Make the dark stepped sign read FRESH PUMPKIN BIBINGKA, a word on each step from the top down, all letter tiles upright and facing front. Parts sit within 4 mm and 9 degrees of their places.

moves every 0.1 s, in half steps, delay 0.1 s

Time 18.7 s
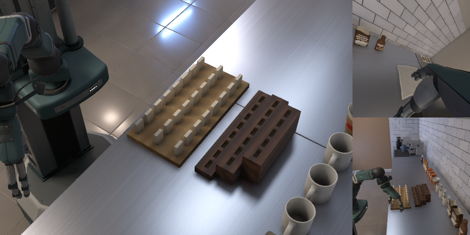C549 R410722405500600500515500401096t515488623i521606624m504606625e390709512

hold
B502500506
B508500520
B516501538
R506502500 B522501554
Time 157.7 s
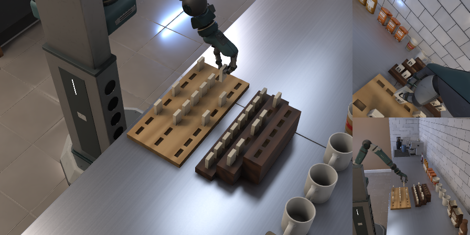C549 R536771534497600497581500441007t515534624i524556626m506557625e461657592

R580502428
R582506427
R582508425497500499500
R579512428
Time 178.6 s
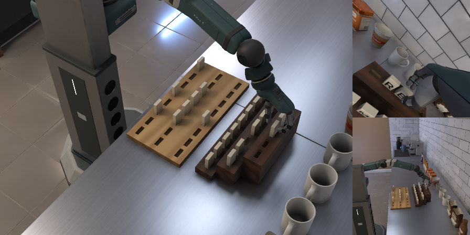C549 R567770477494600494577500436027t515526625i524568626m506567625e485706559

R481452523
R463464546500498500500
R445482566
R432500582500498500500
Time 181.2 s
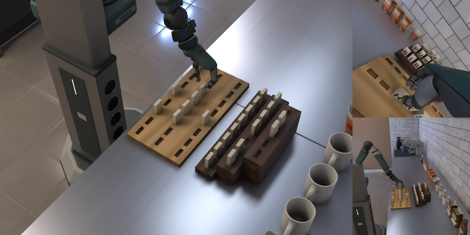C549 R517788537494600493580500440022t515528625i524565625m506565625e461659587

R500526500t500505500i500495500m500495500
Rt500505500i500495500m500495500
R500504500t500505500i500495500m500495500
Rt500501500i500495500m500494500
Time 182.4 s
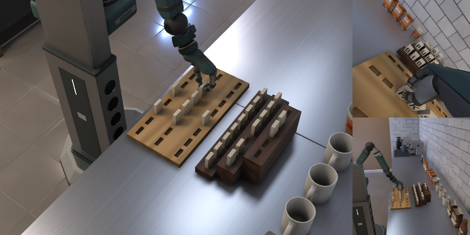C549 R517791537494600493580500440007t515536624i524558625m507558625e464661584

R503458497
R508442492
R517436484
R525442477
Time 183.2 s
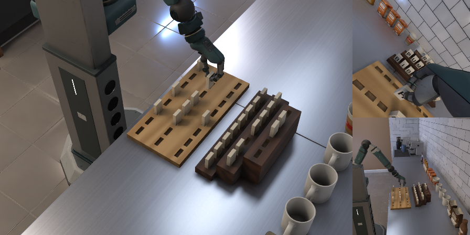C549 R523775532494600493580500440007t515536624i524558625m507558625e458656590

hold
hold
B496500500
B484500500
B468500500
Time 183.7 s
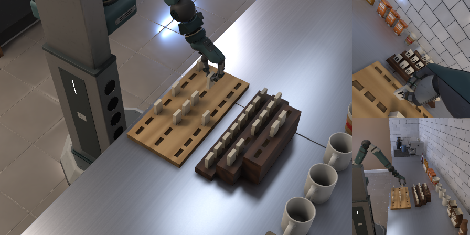C549 R522775531494600493580500440007t515536624i524558625m507558625e456656588

B455500499
B448500499
B449500499
B458500500
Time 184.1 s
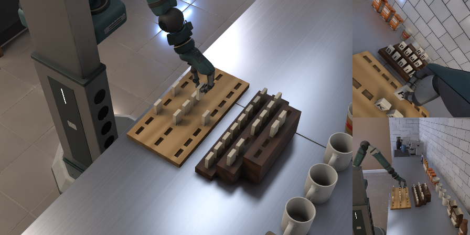C549 R511775515494600493580500440007t515536624i524558625m507558625e445656572

B472500500
hold
hold
hold
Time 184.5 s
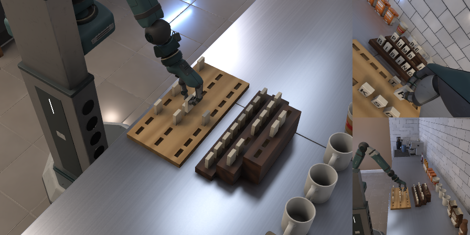C549 R505775507494600493580500440007t515536624i524558625m507558625e440656566

hold
hold
hold
hold
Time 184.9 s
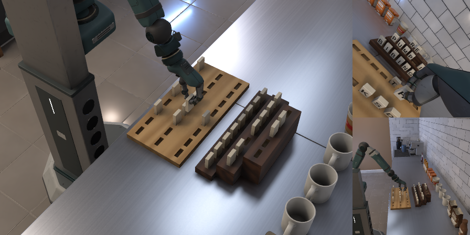C549 R505775507494600493580500440007t515536624i524558625m507558625e440656566

hold
R501500497
R508496492
R518490482
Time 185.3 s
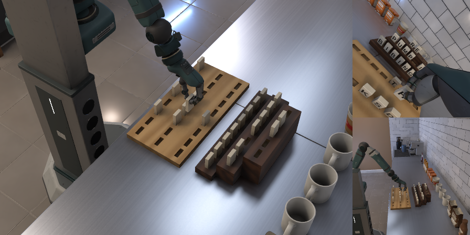C549 R505775507494600493580500440007t515536624i524558625m507558625e441656566

R535484464
R550480449
R564476435497500499500
R573474424
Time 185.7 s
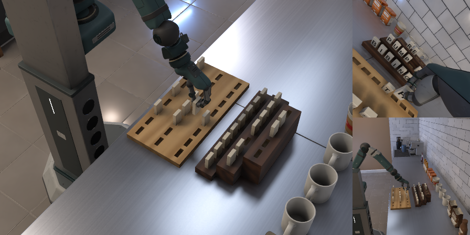C549 R512772501494600493580501440007t515536624i524558625m507558625e443659563

R576476421
R577478420
R576482421
R576484421497500497500
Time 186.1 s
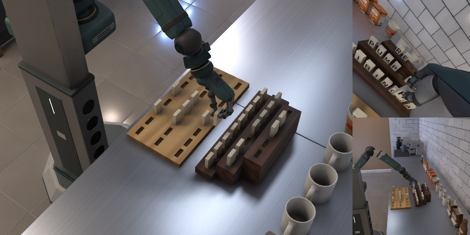C549 R528767484494600492580500440007t515536624i524558625m507558625e452668555

R577488420
R577492420
R570500428
R557508439
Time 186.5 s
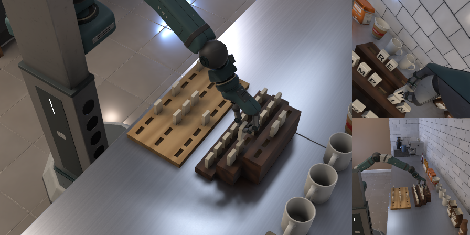C549 R544764468495599491580499440007t515536624i524558625m507558625e462684545

R536516461
R518520482
R506514493
R502510499
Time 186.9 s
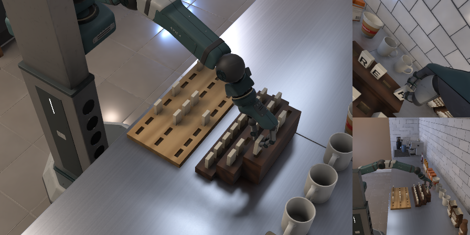C549 R553767459495599491580499440007t515536624i524558625m507558625e468700539

hold
hold
hold
hold
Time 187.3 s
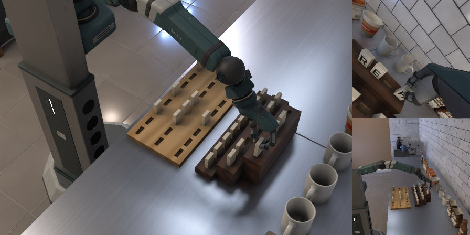C549 R553769459495599491580498440007t515536624i524558625m507558625e468701539

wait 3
R500502500
R500504500497498499500
R500506500
R500508500500500500500
R500512500
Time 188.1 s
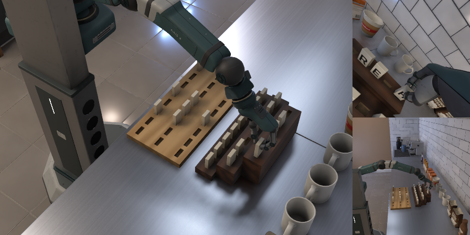C549 R553769459496599489581497441007t515536624i524558625m507558625e468700539

R500512500
hold
hold
hold
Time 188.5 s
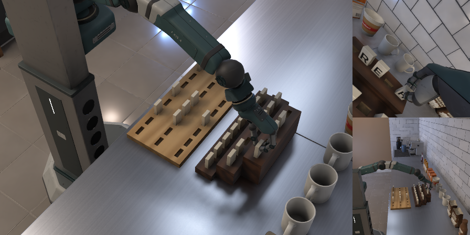C549 R553772459496599490580498441007t515536624i524558625m507558625e468701538

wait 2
R498504501t501507498i499496499m499496498
R500508500t500501500i500499500m500499500
R500506500t500498500i500502500m500502500
Rt500496500i500504500m500504500
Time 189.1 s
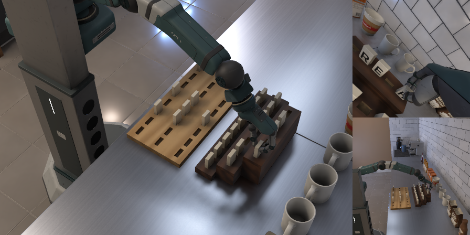C549 R553773459496599490580498441010t515534624i525559625m507559625e468702538

Rt500492500i500509500m500508500
Rt500492500m500507500
Rt500495500i500504500
R500494500i499501500
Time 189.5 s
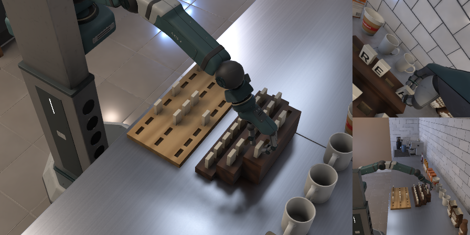C549 R553773459496599490580498441026t515527624i525567625m507567625e468702538

R500484500
R497468503
R493450509
R483442522
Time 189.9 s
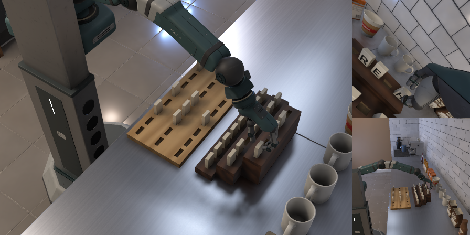C549 R553768459496599490580498441026t515527624i524567625m507567625e468700539

R467450546
R452468567502500499500
R440486581
R435502588504500500500
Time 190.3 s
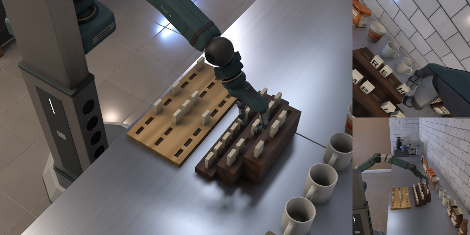C549 R545759470497599490580497441026t515526624i524567625m507567625e462683546

R435512590
R435520590504500500500
R435524590504500500500
R436528587504500500500
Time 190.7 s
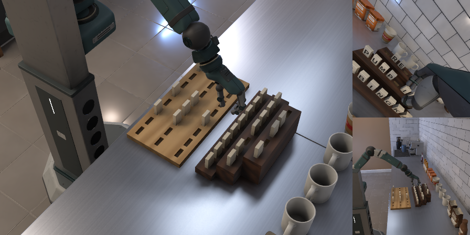C549 R531762488497600492580497441026t515526624i524567625m507567625e452667557

R438530586504500500500
R438532586504500500500
R438534586504500500500
R438536586506500500500
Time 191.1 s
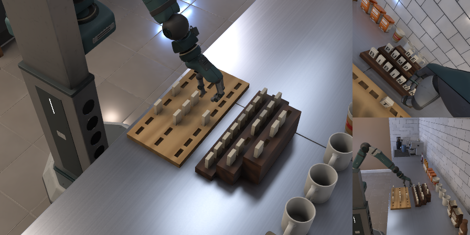C549 R518768506498600494580498441026t515526624i524567625m507567625e444658565

R440538585
R439540584506500500500
R439542584
R443540578506500498500
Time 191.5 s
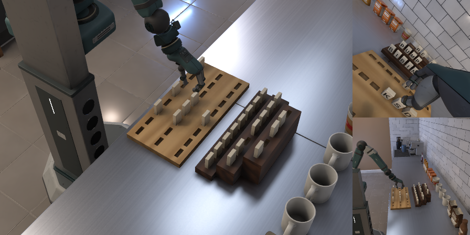C549 R504777524499600498580499440026t515526624i524567625m507567625e439654572

R452538567
R463534552504500498500
R479526533
R490518517503500501500
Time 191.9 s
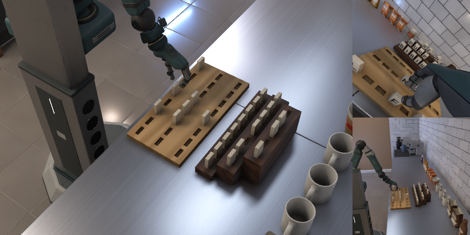C549 R495784537501600500580499440026t515526624i524567625m507567625e437653574

hold
hold
hold
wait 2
R500514500t500505500i500495500m499495500
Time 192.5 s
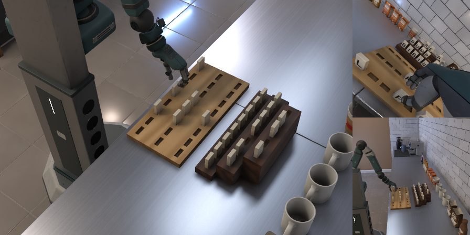C549 R494786538500600501580500440026t515526624i524567625m507567625e439653574

R500528500
R500532500t500505500i500495500m500495500
R500526500t500504500i500495500m500495500
R500514500t500504500i500495500m500495500
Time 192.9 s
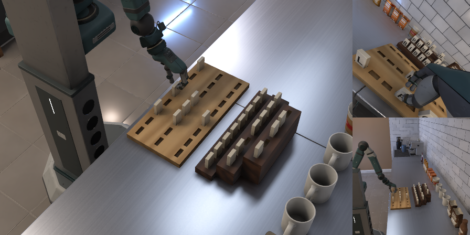C549 R494791538500600501580500440016t515532624i524562625m506562625e444656570

Rt500504500i500495500m500495500
Rt500504500i500495500m500495500
Rt500502499i500499499m500499499
Rt501509497i499497498m500497498
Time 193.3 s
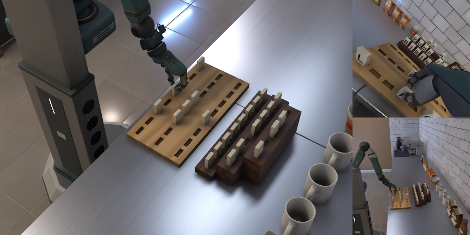C549 R494792538500600501580500440009t515533625i524557626m506558626e444656570

Rt501515495i499494498m500495497
Rt502516495i499493498m499493497
Ri499492497
R500498500i498492497m499492497
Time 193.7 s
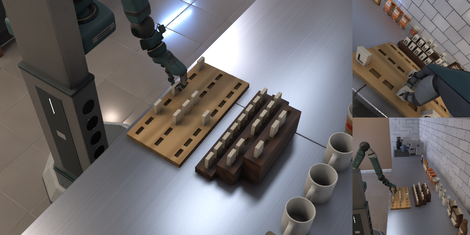C549 R494792538500600501580500440008t515536624i524558626m507558625e444657570

R500490500
R502476499
R507456495
R520438490
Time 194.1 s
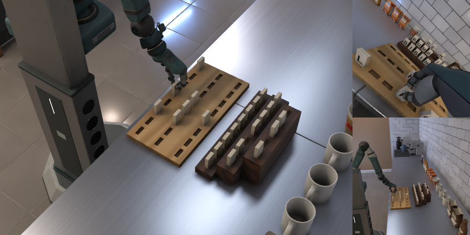C549 R494790538500600501580500440007t515535624i524557625m506557625e442655571

R543434478
R562436468502500499500
R578446459
R584456457501500497500
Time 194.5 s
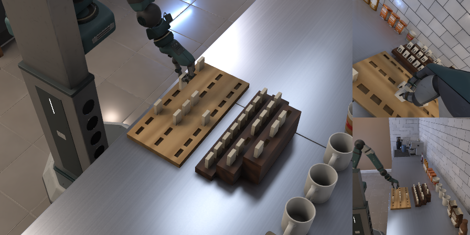C549 R502777534501600501580500441007t515535624i524557625m506557625e436652576

R587466455501500497500
R591470454501500497500
R591476454
R591480454501500497500
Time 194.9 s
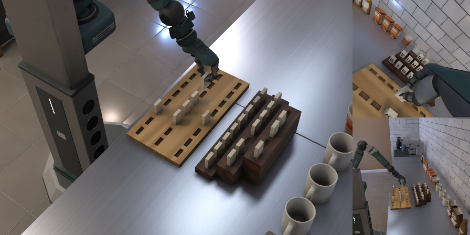C549 R521769525501600503580500441007t515535624i524557625m506557625e442655573

R591482454
R593486453501500497500
R593490453
R593492453
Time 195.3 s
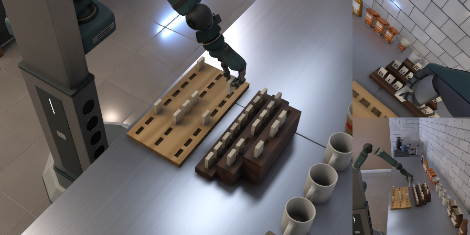C549 R540765515502600504580501441007t515535624i524557625m506557625e453662567

R593494453500500496500
R595496452
R595500452
R591504454
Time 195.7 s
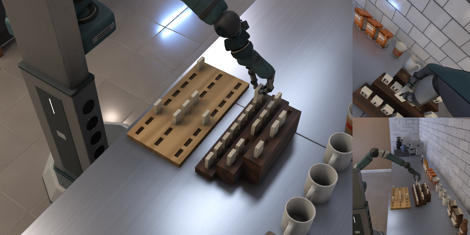C549 R560763505503600505580500440007t515535624i524557625m506557625e465675560

R580510458
R565514464t501515495
R543516478
R521516489
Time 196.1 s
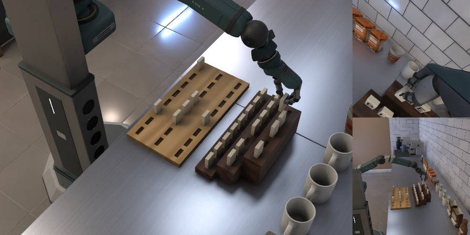C549 R577765496503600505581500441007t515535624i524557625m506557625e476695553

R507512497
R502508499
hold
R500502500
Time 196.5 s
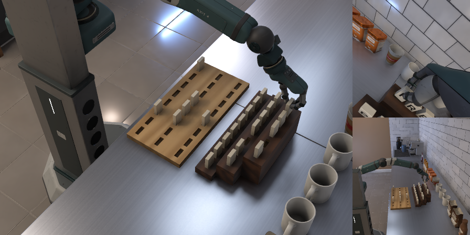C549 R580768495504600505581500441007t515535624i524557625m506557625e478700552

hold
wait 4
R501500502497498499500
R502502504496494500500
R499506503
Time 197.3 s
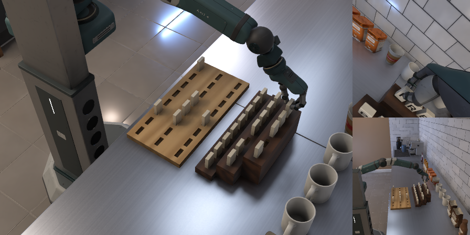C549 R580769495505600503581498442007t515535624i524557625m506557625e478700553

R498512501
R500512500
R500512500
hold
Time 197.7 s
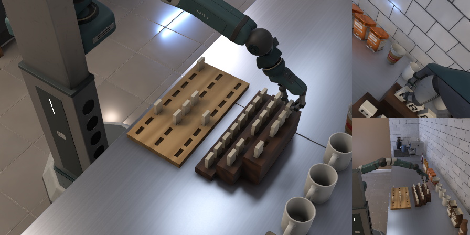C549 R580771495504600503582498443007t515535624i524557625m506557625e479700553

R500502500
hold
hold
hold
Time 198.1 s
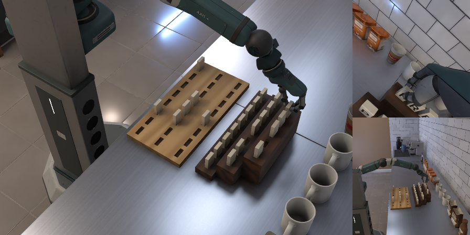C549 R580772495504600503582498443007t515535624i524557625m506557625e479701553

R500504500t500507498i499496499m500496498
R500506500t501500500i500499500m500499500
Rt500498500i500502500m500502500
Rt500496500i500504500m500504500
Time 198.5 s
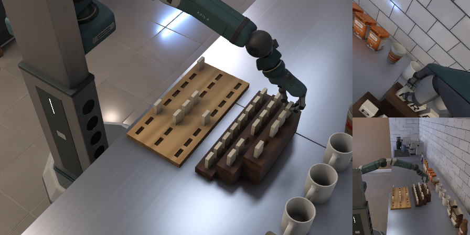C549 R580772495504600503582498443009t515534624i523558626m506558625e479701552

Rt500492500i500509500m500510500
Ri500508500
Rt500496500
R500496500m500501500
